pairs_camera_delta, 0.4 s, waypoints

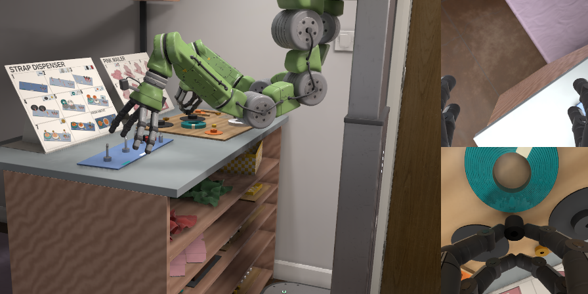R -140 -161 2173, -20 83 52, -87 10 -49, 15, tips 19 -15 146, 18 16 146, -18 7 142, -18 -4 142. L -234 -22 1365, -41 91 5, -56 -29 78, 126, tips 18 74 147, 18 -74 147, -18 -74 147, -18 74 147. Base. Camera 449, 3 -97 -24

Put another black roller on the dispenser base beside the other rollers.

R: position x=-57 y=+29 z=-129 rotation rx=-0.3 ry=-0.4 rz=-0.6 grip=-15 thumb thumb_x=+0 thumb_y=+15 thumb_z=-6 index index_x=+0 index_y=-22 index_z=-10 middle middle_x=+0 middle_y=-11 middle_z=-6 ring ring_x=+0 ring_y=+10 ring_z=-5 | L: position x=+0 y=+0 z=+0 | base forward=+0 left=+0 turn_left=+0.0
